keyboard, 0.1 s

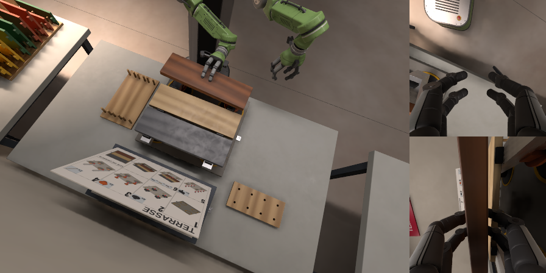R 50 723 523, -42 0 -91, 0 100 0, 14, tips 18 -16 145, 18 15 146, -18 15 146, -18 -15 146. L 392 718 562, 0 100 0, 100 0 4, 37, tips 18 26 147, 18 -27 147, -18 -26 146, -18 26 146. Base. Camera 1691, 5 94 33, 100 -6 0

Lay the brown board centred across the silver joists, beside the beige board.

R> d1 f9 x14 L> x1
